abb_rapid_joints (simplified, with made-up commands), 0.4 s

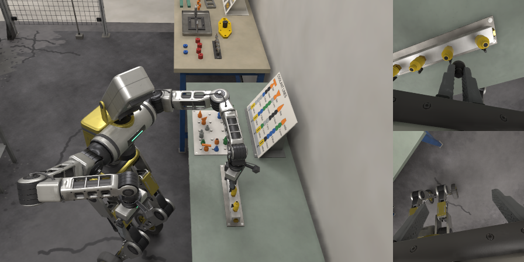R joints -10 121 30 115 -55 92 -143, 335 -315 1094, 0 0 -100, 0 -100 0, 110. L joints 100 28 -104 81 -80 82 51, 513 138 923, 0 1 -100, 0 -100 -1, 14. Torso joints 373. Base. Camera 829 -810 2193, -34 63 -70, 86 50 3
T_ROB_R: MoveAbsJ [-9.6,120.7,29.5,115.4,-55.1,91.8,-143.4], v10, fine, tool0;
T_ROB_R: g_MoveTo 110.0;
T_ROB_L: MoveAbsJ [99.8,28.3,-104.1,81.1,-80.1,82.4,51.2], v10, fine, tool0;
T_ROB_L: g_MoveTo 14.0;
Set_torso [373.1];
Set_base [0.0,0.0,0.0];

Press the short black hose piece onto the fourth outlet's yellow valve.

T_ROB_L: MoveAbsJ [96.5,16.4,-103.0,63.1,-79.7,83.0,43.0], v200, fine, tool0;
T_ROB_L: g_MoveTo 0.4;
Set_base [-0.2,0.0,0.0];
